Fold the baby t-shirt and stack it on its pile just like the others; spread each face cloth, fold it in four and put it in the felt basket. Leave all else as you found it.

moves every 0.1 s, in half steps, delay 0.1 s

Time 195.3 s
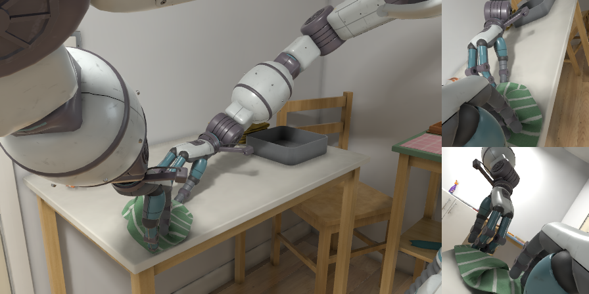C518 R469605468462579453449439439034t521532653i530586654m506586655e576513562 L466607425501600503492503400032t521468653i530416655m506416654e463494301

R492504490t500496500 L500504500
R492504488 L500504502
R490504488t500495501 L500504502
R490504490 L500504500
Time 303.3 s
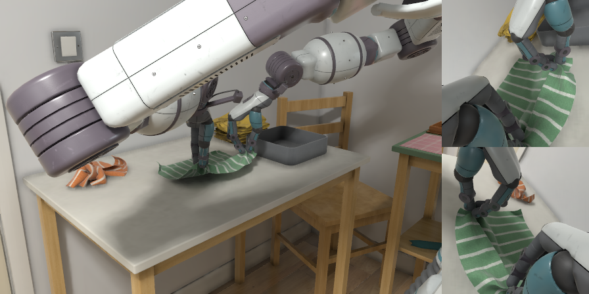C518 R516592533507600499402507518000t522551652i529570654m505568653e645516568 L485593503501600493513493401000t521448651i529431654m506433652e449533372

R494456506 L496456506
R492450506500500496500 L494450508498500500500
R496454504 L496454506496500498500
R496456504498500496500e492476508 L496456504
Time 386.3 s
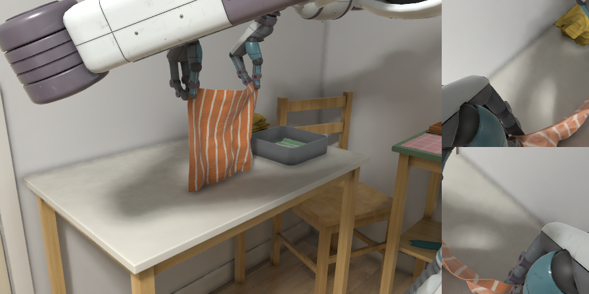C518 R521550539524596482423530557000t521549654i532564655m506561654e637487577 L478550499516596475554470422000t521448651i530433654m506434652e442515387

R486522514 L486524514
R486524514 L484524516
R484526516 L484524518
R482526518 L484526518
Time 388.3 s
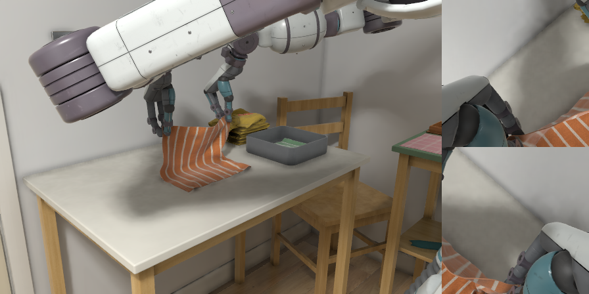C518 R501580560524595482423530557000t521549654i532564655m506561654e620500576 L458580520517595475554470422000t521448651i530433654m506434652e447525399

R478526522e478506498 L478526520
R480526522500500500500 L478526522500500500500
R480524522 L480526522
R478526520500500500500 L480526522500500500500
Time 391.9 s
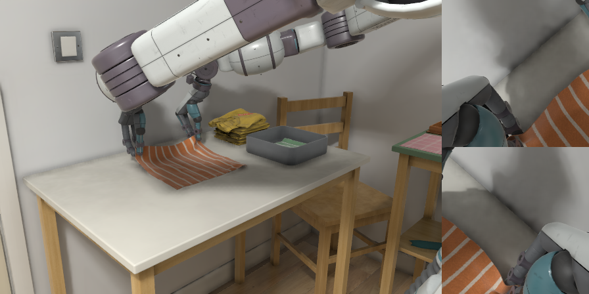C518 R476602586526595481425532557000t521550654i532564655m506561654e592509569 L434601546518595473554467422000t521448651i530433654m506434652e458526428

R508480492502500506500 L506480494506502502500
R510480492504500504500 L508480490506500502500
R510480488504500504500 L510480490506500504500
R512480486504500506500 L510480488506500504500
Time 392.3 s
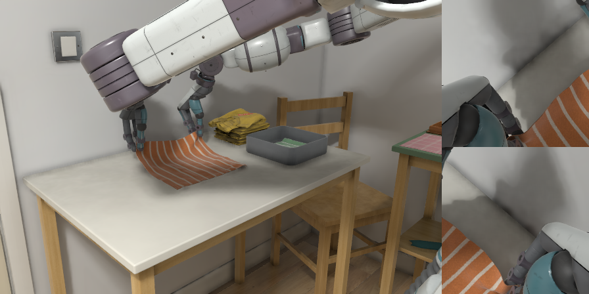C518 R478597584522596483423528558000t521550654i532564655m506561654e597507571 L435597544515596477554473420000t521448651i530433654m506434652e455526422

R514480486504500506500 L512480486506500504500
R516480484504500506500 L516480482506500504500
R518480482504502506500 L518482480506502504500
R520482478504502506500 L518482480506502504500
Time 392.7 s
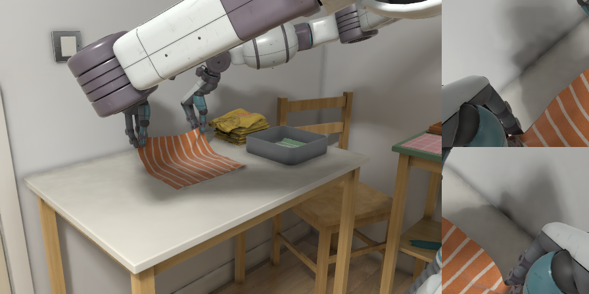C518 R481593581518598487423522559000t521550654i532564655m506561654e604506573 L438593541512598482554479419000t521448651i530433654m506434652e452526414

R522484476504500506500 L520484478506500502500
R524484476504500506500 L522484476506500504500
R523484474504500508500e536490507 L524484476506500504500e487498460
R525486470504502508500 L523486474506502504500
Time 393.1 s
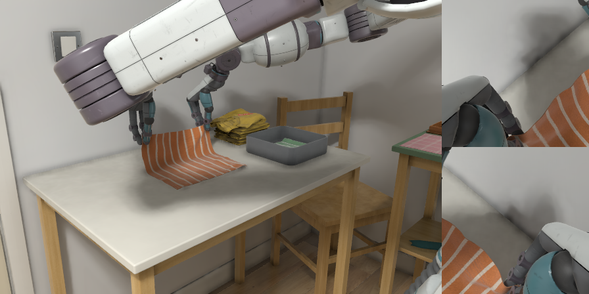C518 R485590575512599490422516560000t521550654i532564655m506561654e612505574 L442590536508599487555484418000t521448651i530433654m506434652e450527406

R527488469506502506500 L525488472506502504500
R529492467506500506500 L525490470508500504500
R529494467504500506500 L527492469508500504500
R531496467504500506500 L527496467506502504500
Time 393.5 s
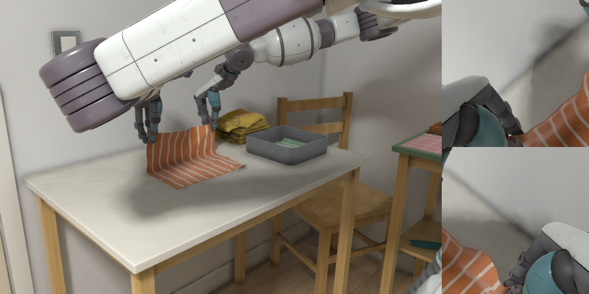C518 R491588569507600494421509561000t521549654i532564655m506561654e620505574 L448587530505600493555491417000t521448651i530433654m506434652e449529397

R531496467506500506500 L529498467506502504500
R531500465506502508500e532500499 L529500467508500504500
R531504465504502508500 L527502467508500504500
R529504465504500506500 L527504467506502504500e499506460
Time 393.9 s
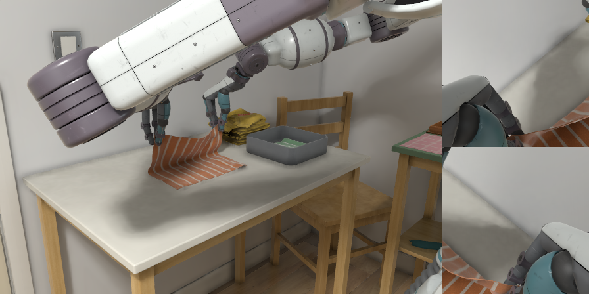C518 R498587562501600498422502562000t521549654i532564655m506561654e628505574 L454587523501600498554498416000t521448651i530433654m506434652e449532388

R529508467504500506500 L527508467506502504500e501506462
R527510467506500506500 L525508472508500504500e503510462
R529514469506500506500 L525512472508500504500e507514464
R527512471506502506500 L525514472506500504500
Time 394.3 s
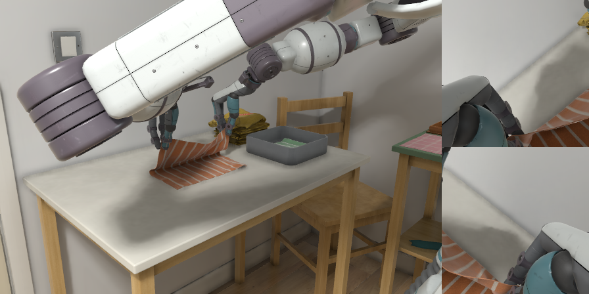C518 R504589555497600503422496562000t521549654i532564655m506561654e633507573 L459589517498600504554504416000t521449651i530433654m506434652e449534379

R525514474504502506500 L523514474506500504500
R523518472504500506500 L522518476506502504500
R522518476504500508500 L520518478506502506500
R520518478506500508500 L518518478508500506500
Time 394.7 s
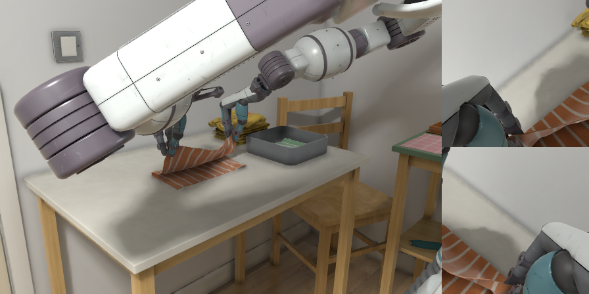C518 R509592550492599506423490562000t521549654i532564655m506561654e638511572 L464592512494599509553510416000t521449651i530433654m506434652e452537372

R520520480506500506500 L518520480508500504500
R518520482504502504500 L516520482506502504500
R514520484504502506500 L514520486506502504500
R512522486504500506500 L512520488506500504500e508508480
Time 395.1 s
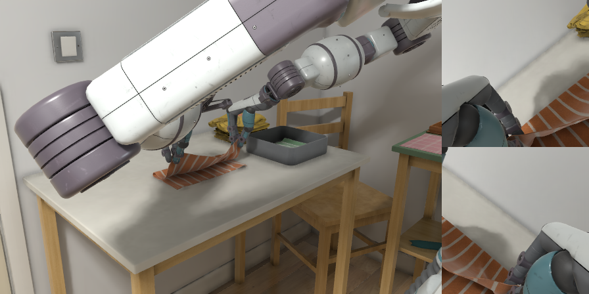C518 R512596546487599510424484563000t521549654i532564655m506561654e641514570 L467596508491599514552517416000t521449651i530433654m506434652e454541367

R512522488506500506500 L510522488506500504500
R510520490506500506500 L508520490506500504500
R508520490504500504500e502510496 L508522490504500502500
R506518494504500504500e500508498 L506518494504500502500
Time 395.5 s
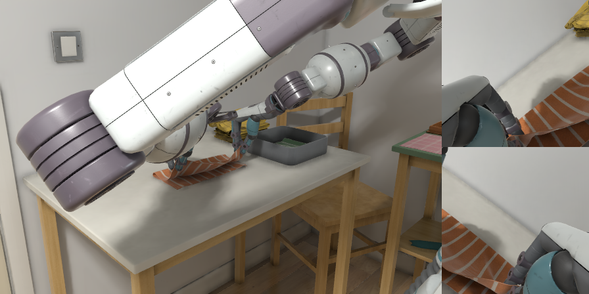C518 R514600543484598513424479562000t521549654i532564655m506561654e643517568 L469601506489598518552521417000t521449651i530433654m506434652e456543363

R504518496504502506500 L504516496506502504500
R504520496 L504520496
R502514498504500504500 L502516496504500502500
R502514498504500504500 L500512498506500502500
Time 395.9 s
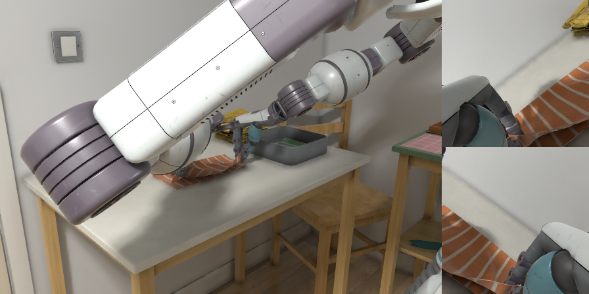C518 R515604543481597516426475562000t521549654i532564655m506561654e643520567 L470604505487597521551525417000t521449651i530433654m506434652e458545361

R502514498 L500514498504500502500
R500508500502500502500 L500508500502500502500
L500502500
R502502500
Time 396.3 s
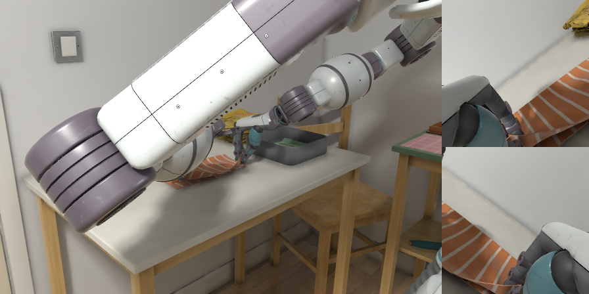C518 R515606543479596518426473561000t521549654i532564655m506561654e643521567 L469606505486596523550527418000t521449651i530433654m506434652e460547360

hold
Ri497486495
Rt501514495i498491496m500499498 Lt502493498i500506498m500499500
Rt501507498i498496498m500501500 Lt501501501i500500499m500496502
R500500500498500500500t501499499i500504499m500508500 Lt500508502i500494501m500493502
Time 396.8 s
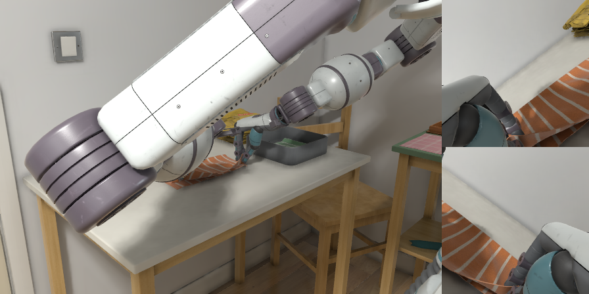C518 R515606543479596518426473561000t521550654i530564655m506561654e644521567 L470606505486596523550527418000t521449651i530433654m506433652e460547360

R500500500498500498500t501500500i499501499m500504501 L500500500498500500500i500496501m500495502
R500498498498500498500t501497500i500504499m500507500 Lt501511502i500492501m500494501
R500500498498500498500m500503500 L502500500498500498500t500503500i500498500m500499500
R502500498498500498500t501494500i500506499m500505500 L502500498498500498500t500504500i500496500m500496500
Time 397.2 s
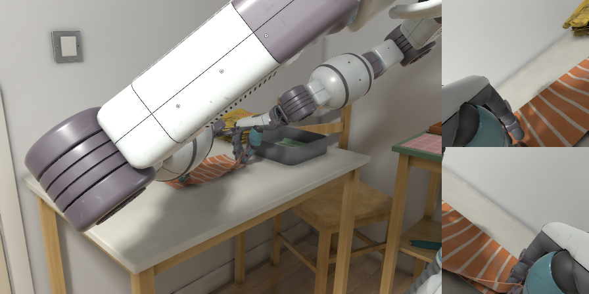C518 R515606542480597516426474562000t521548653i530568654m506568654e643521567 L470606505486597522550526418011t521458654i530426655m506426655e459547360

R502500500498500498500t500498500i500502500m500501500 L502500498496500498500t500500499i500500499m500499500
R502500498498500498500t500496500i500504501m500504501 Lt500504500i500496500m500496500
R500500498498500498500i500502501m500502500 L500500500498500498500t500501500i500499500m500499500
R500500498498500496500t500495500i500505500m500506500 L502500498498500498500t500504501i500495501m500496500
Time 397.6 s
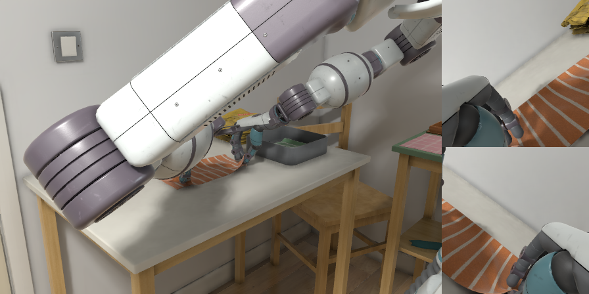C518 R515606542481597515425476562008t521544653i530573655m506572655e643521567 L470606505488597520551524417016t521460653i530424654m506424655e459546361

R502498498498500496500t500499500i500501500m500501500 L502498498496500498500t500502500i500498500m500498500
R502494498t500496500i500503500m500504500 L502496498496502498500t500505500i500495500m500495500
R504490498498498498500t500498500i500501500m500501500 L504490498498504498500t500501500i500500499m500499500
R504486498496494498500t500495500i500505500m500505500 L504484496498504498500t500503500i500497500m500497500
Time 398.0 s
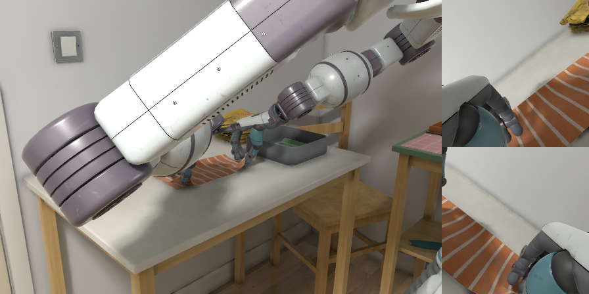C518 R516605541483598514425478562015t521540653i530576655m506576654e643520568 L470605504489598518550521416024t521464653i530420655m506420655e458545361

R506482496496492498500t500499500i500501500m500501500 L506480496496506498500i500499500m500499500
R504478496498492496500t500496500i500504500m500504500 L506478498496508498500t500505500i500495501m500495500e484474502
R502480498498490496500t500499500i500501500m500501500 L506480498496510498500t500501500i500499500m500499500e482474500
R496480502498486496500t500495500i500505500m500505500 L506482500496512498500t500504500i500496500m500496500e482474502
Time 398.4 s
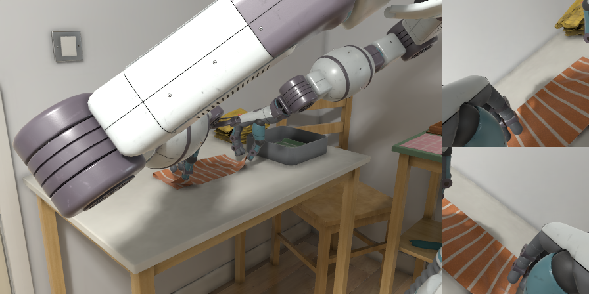C518 R517601541485598511421481558022t521537653i530579655m506579654e645515569 L472601503491598516546519413030t521467653i530417655m506417655e455540361

R494484504496482496500t500499500i500501500m500501500 L508486502496516498500t500501500i500499500m500499500
R486480510496478494500t500496500i500504500m500504500 L508480510496520498500t500504500i500496500m500496500
R482482514496474494500t500499500i500501500m500501500e494460514 L514482512494526496500t501501500i500499500m500499500
R478482514496470494500t500495500i500504500m500504500 L516482514492528496500t501504500i500496500m500496500
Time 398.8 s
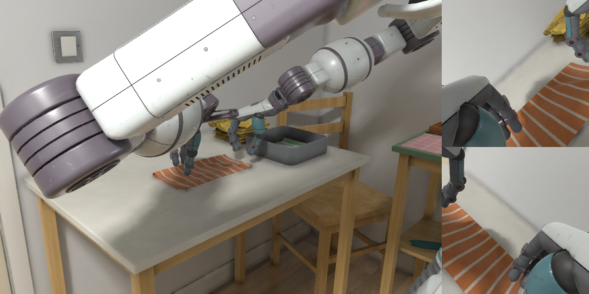C518 R515597542487599507413486547029t521534653i530582655m506583654e646509571 L474597504494599514535515407035t521470653i530414655m506414655e451534363

R476482516496470494500t500499500i500501500m500501500 L514482516492528498500t500501500i500499500m500499500
R478484514496472494500t501496500i500504500m500504500 L516484516494528498500t500504500i500496500m500496500
R480486514498476494500t501499500i500501500m500501500 L514486514494524498500t500501500i500499500m500499500
R484490508498480496500t500496500i500504500m500504500 L510490510496518498500t500504500i500496500m500496500
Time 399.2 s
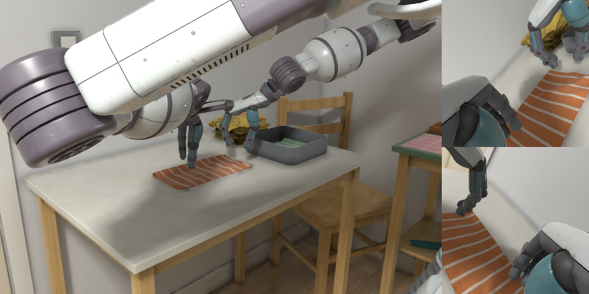C518 R510594545491600502404490527035t521531653i530586655m506586655e643502573 L478594507498599510515510402041t521473653i530411655m506411655e446527368

R488492506498488498500t500494500i500506500m500506500 L506494508498512498500
R496496504500494498500t500494500 L504498504t500503500
R498498502500498500500
L502500500500500500500
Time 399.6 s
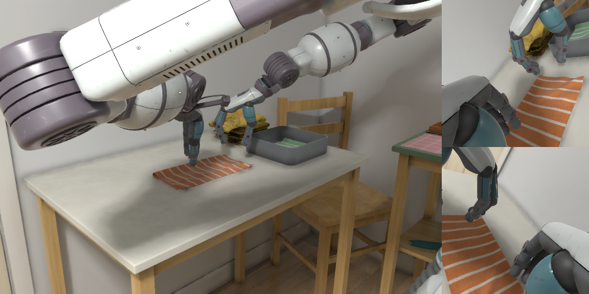C518 R509593546492600501402492519046t521525653i530591655m506592655e641500574 L479593509499600508508508401047t521476653i530408655m506408655e446526370

L500500500
L500500500500502500500
R496502502500496498500 L502500502500504500500
R490502502500492498500t500499500i500501500m500501500 L504502504498508500500t500501500i500499500
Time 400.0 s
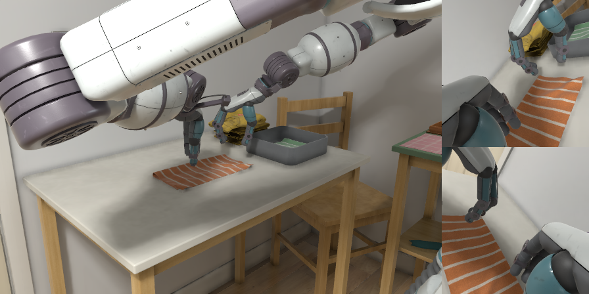C518 R508593546492600501402492519048t521524653i530592655m506592655e641500574 L479593509499600508507508401048t521476653i530408655m506408655e445525370

R480504504500486498500 L508504506496514500500
R474508504500480496500 L510504510496518500500
R466508507500476494500e450474511 L512508512496524500500
R462508507500472494500t500499500e440466511 L514508514496528500500t500501500m500499500
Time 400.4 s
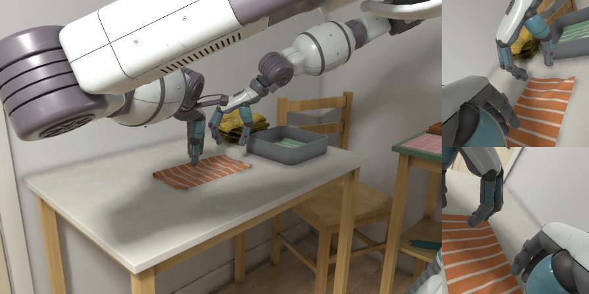C518 R504594547495600500400494507049t521524653i530593655m506593655e634497576 L481594510500600506496506400049t521476653i530407655m506408655e444522374

R458508505500468496500e432462509 L516508516494532500500
R458510505500468494500e428462507 L520510516494532500500
R460508505500468496500e426466505 L518510516494532500500
R462510501500470496500i500501500m500501500 L518510514496532500500i500499500
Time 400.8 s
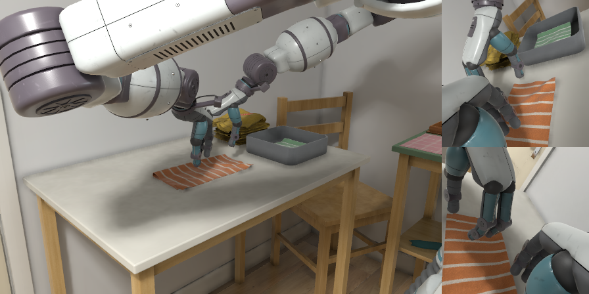C518 R496596548498600500401498484050t521523653i530593655m506593655e619489577 L485596513500600502473502404050t521477653i530407655m506407655e442517383

R468510499500472498500 L514510514498528502500
R472508495500474498500 L512510512498524500500
R480510490500478498500 L510510510498520500500e501490530
R482510486500480500500 L510510510498520500500
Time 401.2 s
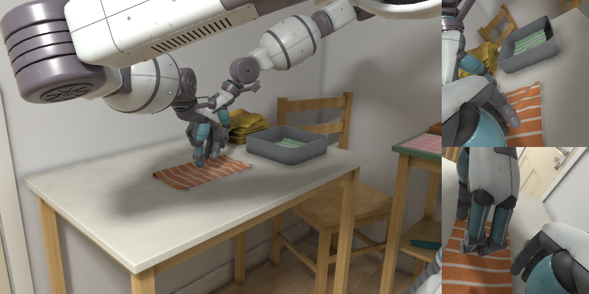C518 R489598547500600500406500465051t521523653i530594655m506594655e609489577 L488598515500600500454500411050t521477653i530406655m506407655e442515390

R482512484500482500500 L508512512500518500500
R484516484500482500500 L508516512500518500500
R480516482500480500500 L508516510500518500500
R480516482500480500500 L508514510500518500500
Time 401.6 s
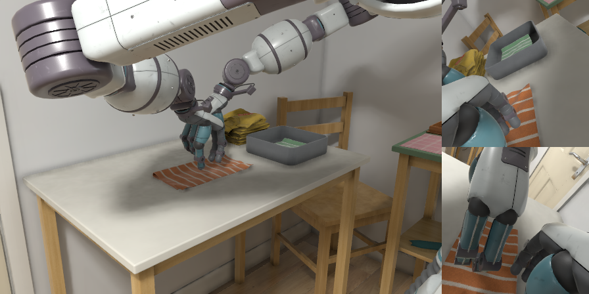C518 R485601544500600500412500452051t521523653i530594655m506594655e604494575 L490601518500600500442500419050t521477653i530406655m506407655e443516395

R482516480500482500500e472520493 L508516510500518500500
R484516482500484500500e472516493 L508516510500518500500
R484514484500484500500 L506514508500514500500
R484512484500486500500t500499500 L506512508500512500500t500501500m500499500
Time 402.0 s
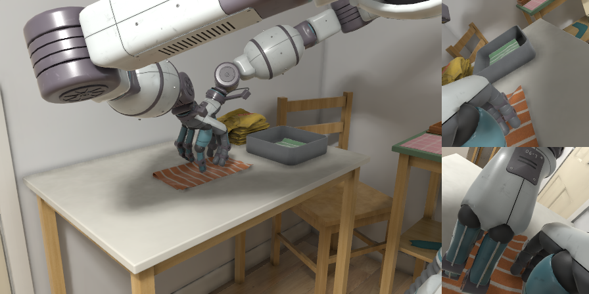C518 R481604540500600500419500441051t521523653i530594655m506594655e598499574 L492604520500600500432500427050t521477653i530406655m506407655e444518399

R488512488500488500500 L506512508500512500500
R488510490500490500500 L504510506500510500500
R492508492500494500500 L502508504500506500500
R496504496500496500500 L502506502500504500500
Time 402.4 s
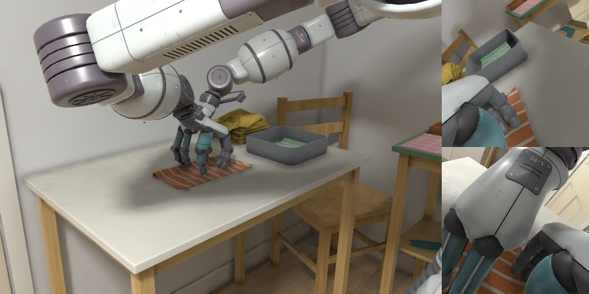C518 R478607538500600500425500434051t521522653i530594655m506594655e595502572 L493606521500600500426500433051t521478653i530406655m506406655e446520402

R498500498
hold
hold
hold
R500502500 L500504500
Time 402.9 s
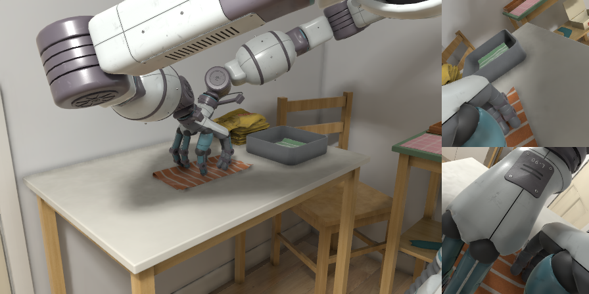C518 R478607537500600500426500433051t521522653i530594655m506594655e595502572 L493607521500600500425500434051t521478653i530406655m506406655e446521402

R500508500 L500508500
R500512500 L500512502
R500514500 L500512502
R500512502 L500512502
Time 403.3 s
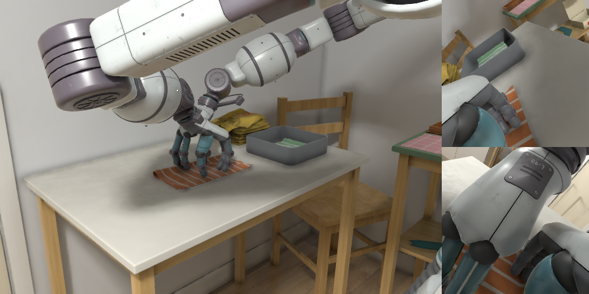C518 R478609537500600500426500433051t521522653i530594655m506594654e594504571 L493609522500600500425500433051t521478653i530406655m506406655e447522403

R502510500m500501500 L500510502
R502510500i500501500 Li500499500
hold
Ri500501500m500502500 L498508500500500500500
hold
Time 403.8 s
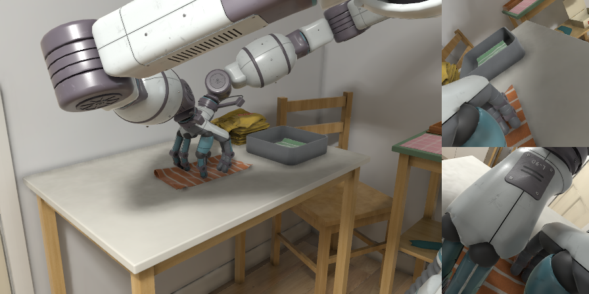C518 R478609537500600500426500433051t521522653i530594654m506593654e595504571 L493609522500600500425500433052t521479653i530407655m506406655e447522403

Rt501500500 Lt501499500
hold
Rm500501501 Li500498500
Rt502499500
Ri500502501
R500508502t501500500i500501500m500501500 Lt500499500i499500500m500501500
Rt501507500i500497500m500499500 L498506500t500494500i500504500m500502500
Rt501513498i500493499m500496499 Lt501488499i500507499m500504499
Rt501516498i500490499m500495499 Lt501484498i500509499m500505499
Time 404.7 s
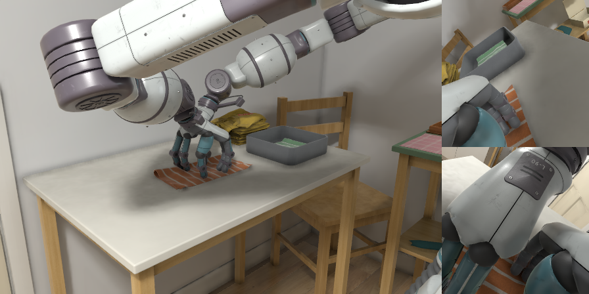C518 R478609537500600500426500433049t521524653i530593654m506594654e595504571 L493609522500600500425500433049t521477653i530408654m506407655e447522403

Rt501515497i500490498m500494499 Lt501485498i500509499m500506499
R502506502t500507499i500493499 L500506500t501492499i500505500
Rm500496500 L500506500t500498500i500503500m500504500
R502506502t499498501i500500501m500498501
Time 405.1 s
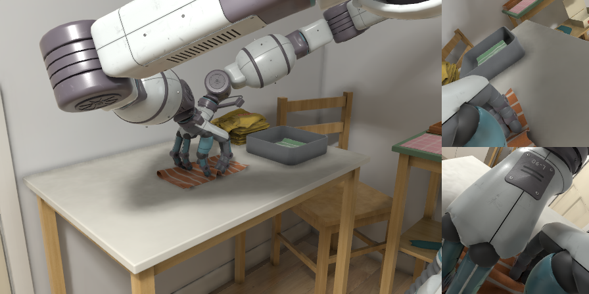C518 R478609537500600500426500433026t522539651i530583653m506587653e595505571 L493609522500600500425500433027t522463651i530417653m506413653e447522403

R502508502t499496501 Lt500502501i500500501
Rt499496502 L498508498t500503501
Rm500499501 Lm500501501
R500510502t500497501i500502501 Lt500503501
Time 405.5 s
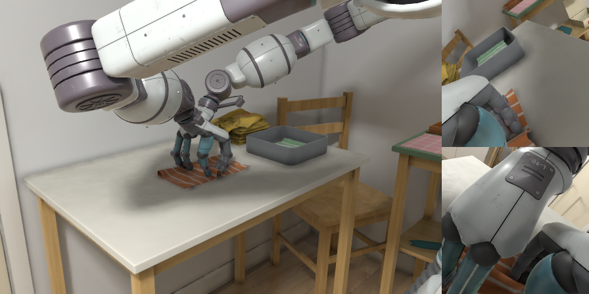C518 R478609537500600500426499433028t522536652i530582653m506586654e595505571 L493609522500600500425500433027t522464652i530417654m506415654e447522403

L498510500t500503501i500499500
Rt500495501i500503501m500501501 Lt500505501i500497500m500499500
R502510502t500494501i500505501m500502501 L498508498t500507501i500495501m500497500
Rt500493501m500503501 Lt500508501i500495501m500496500
Rt500493501i500505501 Lt500508501i500495501
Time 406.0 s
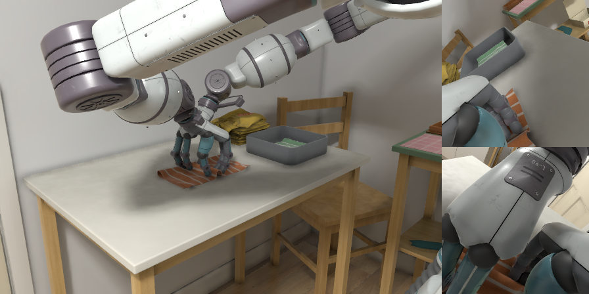C518 R478609537500600500426500433031t522533653i530584654m506585654e595504571 L493609522500600500425500433030t521466652i529416654m506414654e447522403

R502508502t500494501i500505501m500503501 Lt500507501m500498500
Rt500494500m500503500 Lt500507501i501496500
Rt500495500i500504500m500503500 L498508500i501496500
Rt500498500i500502500m500501500 Lt500502501i500499500m500502500
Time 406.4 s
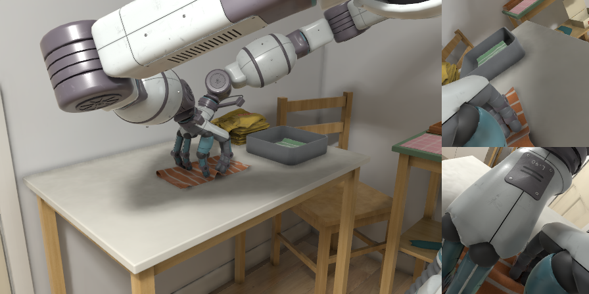C518 R478609537500600500426500433039t521528653i530587655m506587654e595504571 L493609522500600500425500433038t521471653i530413654m506412654e447522403

Rt500501500i500501500 Lt500498500i500502500m500501500
Rt501508500i500496500m500498500 Lt501492499i500506499m500503499
Rt501514498i500492499m500496499 Lt501486497i500509498m500504498
R500510502t501517497i500489498m500495499 Lm500503499
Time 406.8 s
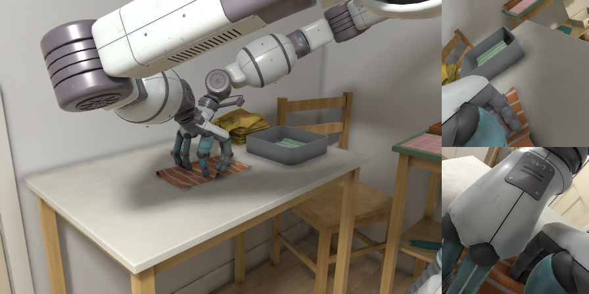C518 R478609537500600500426500433036t522530653i530586654m506587654e595504571 L493609522500600500425500433033t521468653i530415654m506414654e447522403

Rt501512497m500495499 Lt501493499i500504500
Rt500505499 Lt501497499i500502500m500502500
Rt500499501i500500501 L500506500t500500501
Rt499496502m500500501 Lt500501501i500500501m500501501
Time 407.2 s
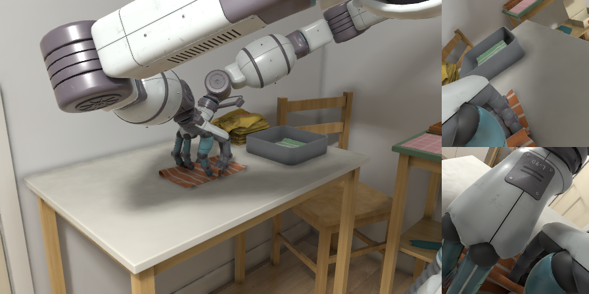C518 R478609537500600500426500433016t522542651i530577653m506581653e595505571 L493610522500600500425500433018t522458651i530421653m506418653e447522403

R502508502t499495501i500502501m500500501 L498508498t500503501i500499501
Rt500496501m500499501 Lt500504501
Lm500501500
R500510502t500497501i500502501
Rt500496501i500503501m500501500 Lt500505502i500497501m500500501
Ri500504501m500501501 Lm500499501
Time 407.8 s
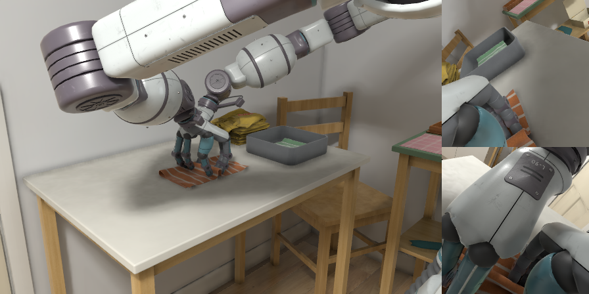C518 R478609537500600500426500433020t522539652i530577653m506581654e594505571 L493609522500600501425500433020t522460652i530421654m506418654e447522403

R502510502t500496501 Lt500501501i500499501m500501500
Rt499495501i500505501 Lt500497499i500503499m500502499
Rt499495502 Lt500498500i500502500
Rt500498501i500503501 Lt501495499i500504499m500502499
R502508502t500504499i500498500m500499500 L498508500t501494499i500504500m500502500
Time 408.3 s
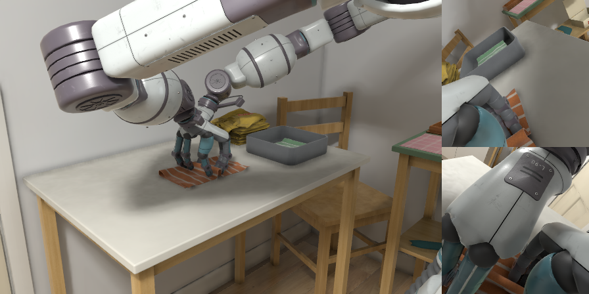C518 R478609537500600500426500433023t521537653i530580654m506581654e594504571 L493609522500600500425500433016t521458652i530423653m506420653e447522403

Rt501511497i500493499m500496499 Lm500502500
Rt501512497i500492498 Lt500497500
Rt501512497i500493498m500496499 Lt500496499i500503499m500503500
R500508502t501508498i500495498m500497499
